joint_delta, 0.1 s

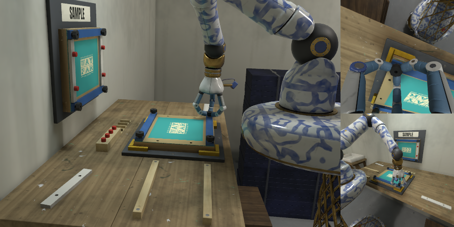R joints 0 54 -58 124 73 45 170, 317 -281 50, 2 -3 -100, 14 99 -3, 20, tips 0 -20 132, 15 7 131, -15 8 132. Torso joints 574. Base. Camera 327 920 384, 11 -96 -27, -99 -12 3

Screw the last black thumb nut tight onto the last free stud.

R501500500500500500498485t500505497i497497498m505495496 B500500500
